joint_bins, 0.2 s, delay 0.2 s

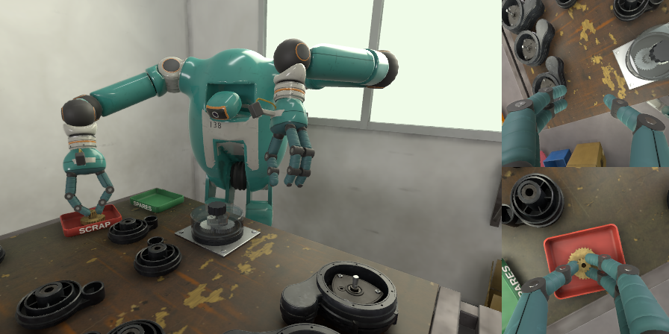R joints 50 57 -40 96 -113 75 -86, 529 -255 34, 27 19 -94, 59 -81 0, 7, tips 0 -17 145, 12 8 146, -12 7 146. L joints 83 58 -65 92 -107 78 -94, 589 208 160, 37 -1 -93, -78 -55 -30, 54, tips 0 36 145, 12 -35 147, -12 -35 146. Torso joints 482. Base. Camera 1113 226 325, -95 -15 -27, -15 99 1

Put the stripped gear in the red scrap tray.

128 128 128 129 128 128 130 14 128 121 130 128 134 130 128 134 130 128 128 128 128 128 128 128 110 128 128 128 128 128 128 128 128 128 128 128 128 128
